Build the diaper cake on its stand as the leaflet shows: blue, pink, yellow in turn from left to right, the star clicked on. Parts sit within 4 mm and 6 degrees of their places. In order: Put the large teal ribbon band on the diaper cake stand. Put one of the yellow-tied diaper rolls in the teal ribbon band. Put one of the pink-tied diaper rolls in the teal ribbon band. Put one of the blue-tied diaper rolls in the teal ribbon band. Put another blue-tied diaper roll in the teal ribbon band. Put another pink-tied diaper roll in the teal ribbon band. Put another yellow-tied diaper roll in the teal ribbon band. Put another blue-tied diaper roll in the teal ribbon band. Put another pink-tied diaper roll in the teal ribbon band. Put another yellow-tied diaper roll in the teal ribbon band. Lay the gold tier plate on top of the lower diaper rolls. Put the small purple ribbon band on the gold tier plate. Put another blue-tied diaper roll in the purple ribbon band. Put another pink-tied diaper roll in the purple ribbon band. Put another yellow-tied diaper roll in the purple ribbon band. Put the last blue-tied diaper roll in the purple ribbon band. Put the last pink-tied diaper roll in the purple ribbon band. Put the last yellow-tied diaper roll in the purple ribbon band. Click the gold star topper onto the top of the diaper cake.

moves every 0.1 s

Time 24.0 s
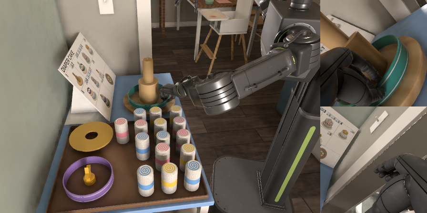C536 R534568545475597506406474522081t513490603i518589604m503589605r489590602l476588586e624547586 L509650468475594522568533435001t513471604i520455605m502459602r492464547l481464542e541583375

L501497499t500502500i500497500m499498500
L500492499t500503500i500496500m499497500
L501486500t500507500i500491500m500490502r500502502l500501501
L501484500m501489502r500502505l500501503
L501487500t500504500i500494500m502491502r500501504l501502506
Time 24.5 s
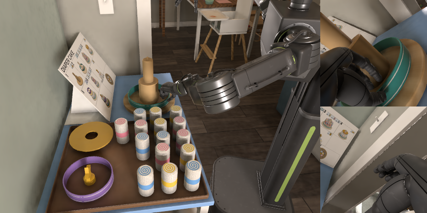C536 R534568545475597506406474522081t513490603i518589604m503589605r489590602l476588586e624547587 L509647468475594523568533435016t513477604i520447605m501449604r492466549l481465544e541581374

Lm502495501r500500503
Li500498501m503497501r500499504l500500502
Ll500500501
Ll500500501
L501499499r500500501
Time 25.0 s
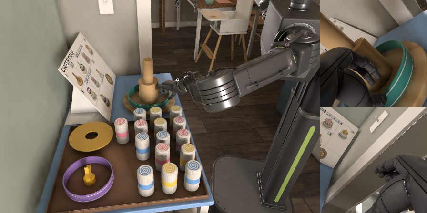C536 R534568545475597506406474522081t513490603i518589604m503589605r489590602l476588586e624547587 L509646468475594523568533435022t513478604i520443606m505444605r492465554l482467548e541580374

L500492497499501499500t500505500i500495500m500494500l500500501
L499478493498502498500t500511500i500489500m500488500r500501501
L497465483496503496500t500516500i500485500m500484500
Re499500500 L493456471493504494500t500515500i500486500m500486500l500501501e510446481
L489455458491505492500e517439475
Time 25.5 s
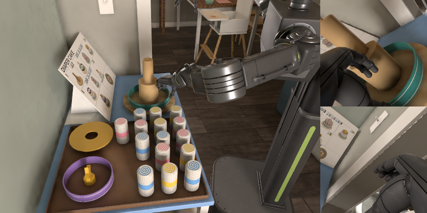C536 R534569545475597506406474522081t513490603i518589604m503589605r489590602l476588586e624547587 L508635462480596518567527430056t512495604i520426606m505426605r492466555l482467550e542571370

L485457448490506490500e524443472
L482464442490506489500e527455473
L480472440490506490500e527471474
L480485443491505491500e523491476
L481500448492505492500e516509481
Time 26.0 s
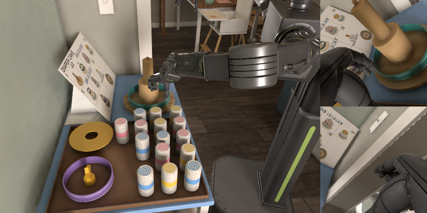C536 R534568545475597506406474522081t513490603i518589604m503589605r489590602l476588586e624547587 L500624438494600505563508423061t512498604i520424606m505424605r492466555l482468550e552555359

L485514459493504493500e509520486
L490524472495503495500
L496523485
L499516493498501499500
hold
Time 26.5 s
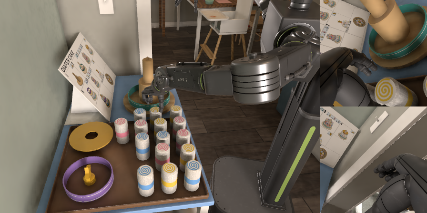C536 R534568545475597506406474522081t513490603i518589604m503589605r489590602l476588586e624547587 L497632429500600500561500421061t512498604i520424606m505424605r492466555l482468550e554561355

hold
hold
hold
L501509500t500493500i500503500m500506500e498508501
L502518500t500487500i500509500m500511500e497513502
L502519500501499500500i500510500m500511500e497513502
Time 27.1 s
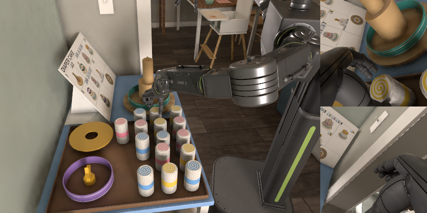C536 R534569545475597506406474522081t513490603i518589604m503589605r489590602l476588586e624547587 L497635429500600500561500421046t513489604i520430606m505432605r492466555l482468550e553563356

L501512500t500495500i500509500m500505500e499509500
Lt500501500i500500499m500501500
L501500500t501495499i499501499m500502499l501500499
L501491500t501490499i499502499m500504499r500500498l501500498
L501480500500501501500t501487499i499505500m500505499
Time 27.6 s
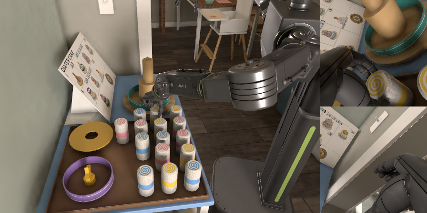C536 R534568545475597506406474522081t513490603i518589604m503589605r489590602l476588586e624547587 L497637429500600500561500421043t513488604i520432605m505434605r492466555l482468549e553565356

L501465500r500500497l501500498
L501453501499502500500t500488499i500507500m500507499l501500498
L499447509500503500500i500508499r500500498
L496448518r500500498l500500498e493480510
L490452532500503500500i499506499r500500498l500500498
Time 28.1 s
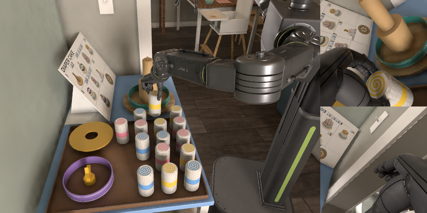C536 R534568545475597506406474522081t513490603i518589604m503589605r489590602l476588586e624547587 L496618432500600500559501419041t512488605i520433605m505435605r492467551l483467546e555560355

L482456543500503500500
L475461551500504500500t501487498r499500498l500500498
L471465554500504500500
L468469556500504500500
L466473557500504500500r500499499l500499499e469490562
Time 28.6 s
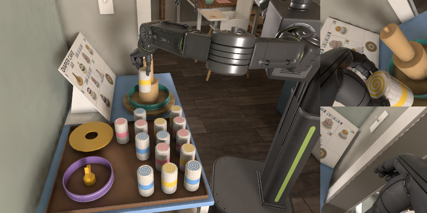C536 R534569545475597506406474522081t513490603i518589604m503589605r489590602l476588586e624547586 L486604450500600500555499417041t512488605i520433605m505435606r492467549l482467544e543553371

L466478559500504501500e472494566
L467485561501503501500e476498569
L471496559501503501500
L476507555r500499499l500499500
L483519542500502501500
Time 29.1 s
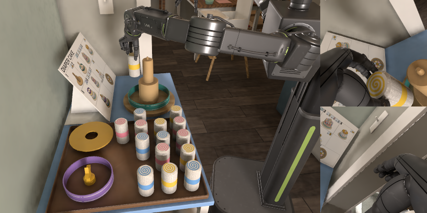C536 R534569546475597506406474522081t513490603i518589604m503589605r489590602l476588586e624547586 L473600476501600500551499414041t512488605i520433605m505434606r492465548l482466543e533553398

L489525528
L494521514
hold
hold
hold
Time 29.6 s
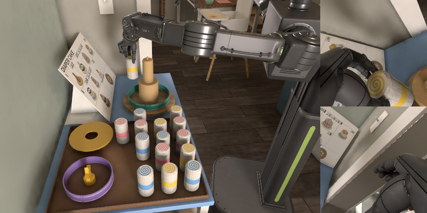C536 R534568545475597506406474522081t513490603i518589604m503589605r489590602l476588586e624547587 L470606482500600500550499413041t512488605i520433605m505434606r492465548l482465543e531558407

L501500499
L501500499501500501500
hold
hold
L501499499500500500500
hold
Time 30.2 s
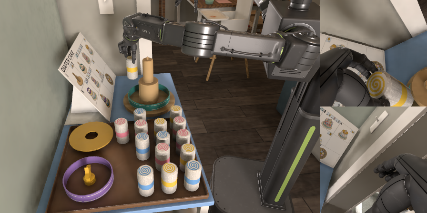C536 R534568545475597506406474522081t513490603i518589604m503589605r489590602l476588586e624547587 L470607482500600500550500413041t512488605i520433605m505434606r492465548l482465543e531558407

hold
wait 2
L501499498
L501499497
hold
hold
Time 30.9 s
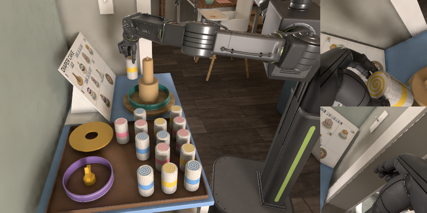C536 R534569545475597506406474522081t513490603i518589604m503589605r489590602l476588586e624547587 L470606482500600500550500413041t512488605i520433605m505434606r492465548l482465543e531558407

hold
hold
L502512498
L502526497500500499500
L502541497
L501548497e498523504
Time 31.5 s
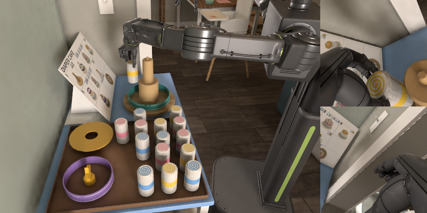C536 R534568545475597506406474522081t513490603i518589604m503589605r489590602l476588586e624547587 L470613481501600500550500413041t512488605i520433605m505434606r492465548l482465543e531561406

L501547498
L501541499
L501534499
L501529499
L501523499
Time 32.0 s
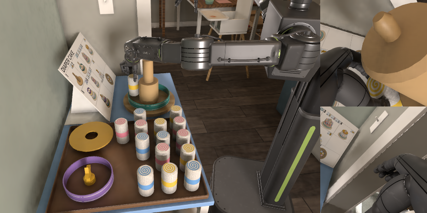C536 R534569545475597506406474522081t513490603i518589604m503589605r489590602l476588586e624547587 L470630481501600500550499413041t512488605i520433605m505434606r492465548l482465543e530570408

L501517499
L502510499
hold
hold
hold
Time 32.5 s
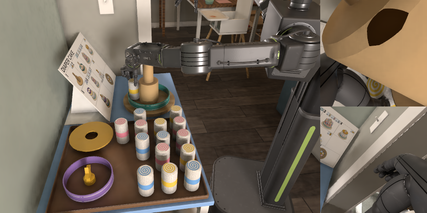C536 R534568545475597506406474522081t513490603i518589604m503589605r489590602l476588586e624547587 L470634481501600500550500413042t512488605i520433605m505434606r492464547l482465543e531572409

L501500499t500490499i500504500m500505499r500499499
L501501499t500497500i500501500m500502500r500499500
Lt500501500i500499500m500499500r500501500
L501500499t500501500i500499500m500499500r500501500
L501496499t500502500i500498500m500498500
L501490499t500502500i500497500m500497500
L501482499t500506500i500494500m500494500r500500501l500500501
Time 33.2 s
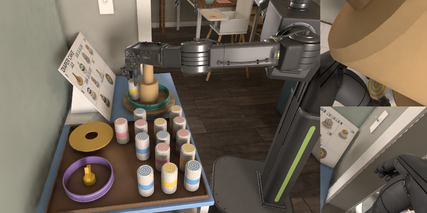C536 R534569545475597506406474522081t513490603i518589604m503589605r489590602l476588586e624547587 L470634481501600500550499413047t512490605i520430605m505432606r492465547l482465543e531572408

L501477498t500508500i500493500m500492500r500500503l500501503
L501471495500500501500t500506500i500496500r500501503
L501468489500499502500i500498500r500501505l501502503e500480489
L500467476499498503500l501502503e502477478
L499470463498498503500r500500503l501501502e505477469
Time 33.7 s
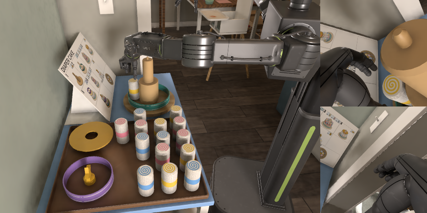C536 R534569546475597506406474522081t513490603i518589604m503589605r489590602l476588586e624547587 L470622477498600499551500414061t512498605i520424605m505424606r492467553l482468548e531565404

L499477449497498504500e507481460
L499485441497497504500r500500502l500500501e510486455
L498493436497497505500e513492452
L498498434497496506500e515494453
L498501433496496506500l500499501
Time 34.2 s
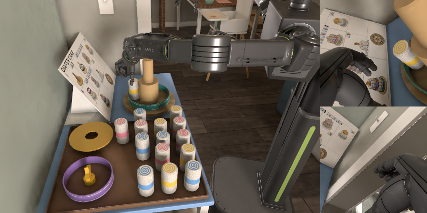C536 R534568545475597506406474522081t513490603i518589604m503589605r489590602l476588586e624547587 L468617453491599495555501416061t512498605i520424605m505424606r492467555l482468549e535559386

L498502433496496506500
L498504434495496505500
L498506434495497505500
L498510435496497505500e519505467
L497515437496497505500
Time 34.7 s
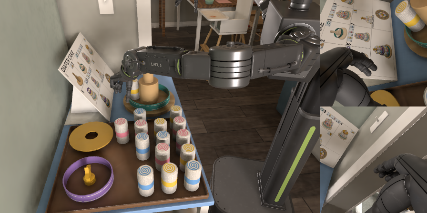C536 R534568545475597506406474522081t513490603i518589604m503589605r489590602l476588586e624547587 L467620426484598489559500419061t512498605i520424605m505424606r492466555l482467550e543560369

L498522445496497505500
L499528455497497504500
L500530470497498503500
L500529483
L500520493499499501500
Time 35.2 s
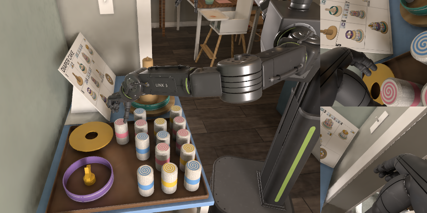C536 R534568545475597506406474522081t513490603i518589604m503589605r489590602l476588586e624547587 L466631411480597484561500421061t512498605i520424605m505424606r492466555l482467550e548565362

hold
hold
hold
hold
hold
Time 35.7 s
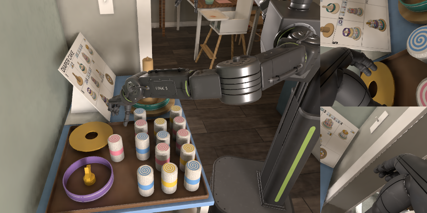C536 R534568545475597506406474522081t513490603i518589604m503589605r489590602l476588586e624547587 L466632411480597484561500421061t512498605i520424605m505424606r492466555l482467550e548566362

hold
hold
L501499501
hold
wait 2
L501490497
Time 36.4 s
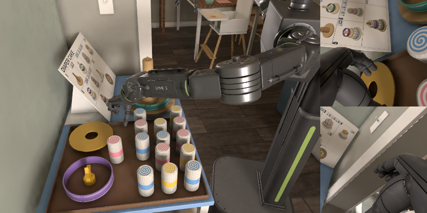C536 R534568545475597506406474522081t513490603i518589604m503589605r489590602l476588586e624547587 L466632411480597484561500421061t512498605i520424605m505424606r492466555l482467550e548566362

L501481493500498500500
L500475482500497500500
L498474472500495500500
L497482461500494500500e511495488
L496491455500493500500
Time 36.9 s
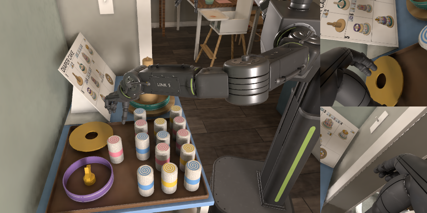C536 R534568545475597506406474522081t513490603i518589604m503589605r489590602l476588586e624547587 L465624404480597484565500424061t512498605i520424605m505424606r492466555l482467550e551564358

L496504454500493500500
L497515457499494500500
L498522468499495500500
L499523480499496500500
L500517490
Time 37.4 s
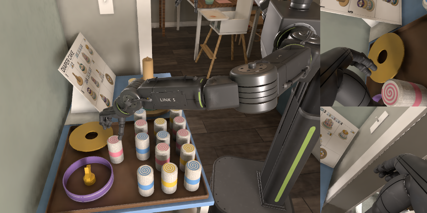C536 R534568545475597506406474522081t513490603i518589604m503589605r489590602l476588586e624547587 L464630388482597482571500429061t512498605i520424605m505424606r492466555l482467550e554566355

hold
hold
L501500500500500501500
hold
hold
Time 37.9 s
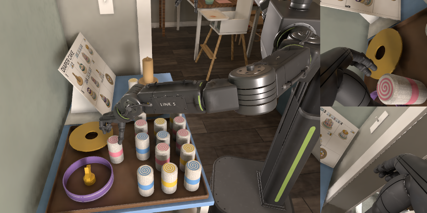C536 R534568545475597506406474522081t513490603i518589604m503589605r489590602l476588586e624547587 L463632387482597481572500430061t512498605i520424605m505424606r492466555l482467550e554567355

hold
L502509501t501496500i500506500m500505500
L502517501t501490500i500511500m500511500
L502518501t500489500i500511500m500511500
L501512501t500491500i500505500m500505500
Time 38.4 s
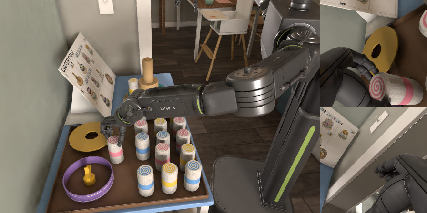C536 R534568545475597506406474522081t513490603i518589604m503589605r489590602l476588586e624547587 L463637387482596481572500430044t512490605i520433605m505434606r492466555l482467550e553569355

Lt500501500i500501500
L501500500t501496500i499502500m500502499r500500499
L501491500500499499500t501491499i499505499m500505498r500500498l500500498
Re499500500 L501479500500498499500t501488498i499506499m500506498r500500497e501489499
L501464500501495500500l501500498e503484497
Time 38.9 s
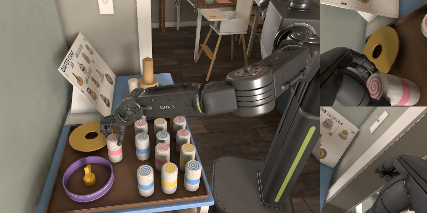C536 R534568545475597506406474522081t513490603i518589604m503589605r489590602l476588586e624547587 L463635387482597481572500431042t513489605i520434605m505435605r492466554l482467549e553568355

L501452502500492500500t501487498i500507499m500506499r500500498l501500498e506479496
L503448508500491500500r500500498e506477497
L504450517500491500500r500500498l500500498
L506456533500491500500r500500498l500500498
L507462548500490500500
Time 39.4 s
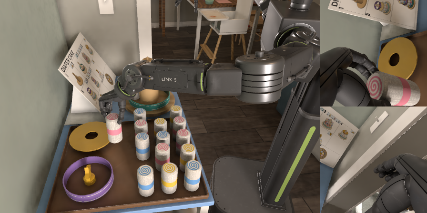C536 R534568545475597506406474522081t513490603i518589604m503589605r489590602l476588586e624547587 L464615394485597480580500440042t513489604i521435605m505435605r492467550l482467545e555560355

L507468560500489500500r500500498l500500498
L507472566500488500500
L507476569500487500500e475477537
L506479570500487500500r499499499l500499499
L506482571500486500500
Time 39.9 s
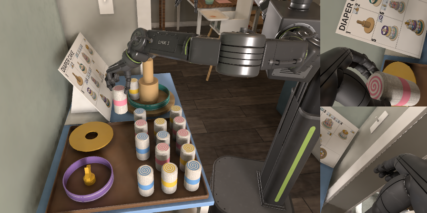C536 R534568545475597506406474522081t513490603i518589604m503589605r489590602l476588586e624547587 L467605420489597477589500455042t513489604i521435605m505435605r492466548l482466544e547551366

L505483571500486500500
L505484571500486501500e475484560
L505485571500486501500r500499499l500499499e478486564
L506486571500486501500e482487568
L507488572501486500500e485492571
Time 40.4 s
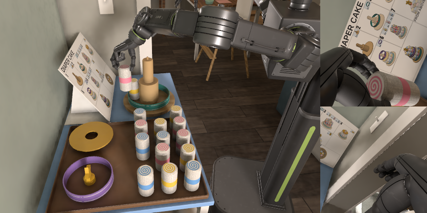C536 R534568545475597506406474522081t513490603i518589604m503589605r489590602l476588586e624547586 L468599449494597475597500474042t513489604i521435605m505435605r492465547l482465543e537545389

L508490572501486500500e489496575
L509492571500486500500e496496578
L511495571500487501500e502498581
L512499570500488501500e507504581
L515507566500489501500
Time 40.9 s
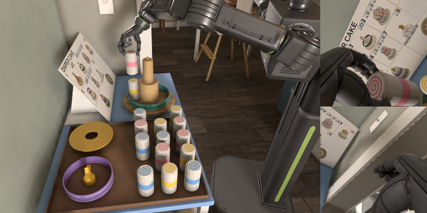C536 R534569546475597506406474522081t513490603i518589604m503589605r489590602l476588586e624547587 L472597479499597474600499493042t513489604i521435605m505435605r492465547l482465543e536543421

L516514559500490501500e509527566
L515522544501492501500e505533548
L512527528501494501500e502533531
L507522513
L504512505
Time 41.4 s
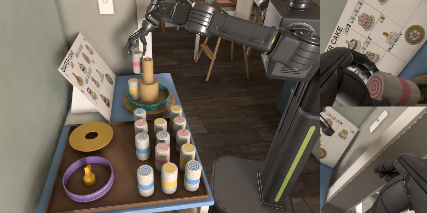C536 R534569545475597506406474522081t513490603i518589604m503589605r489590602l476588586e624547586 L476606494501597474600500503042t513489604i521435605m505435605r492465547l482465543e538554439

hold
hold
hold
hold
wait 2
L501499496
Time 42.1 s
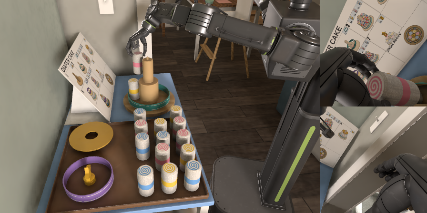C536 R534569545475597506406474522081t513490603i518589604m503589605r489590602l476588586e624547586 L476606494501597474600500503042t513489604i521435605m505435605r492465547l482465543e538555440

hold
hold
hold
hold
L501513498503499500500e496513497
L501528497505499500500e493524490
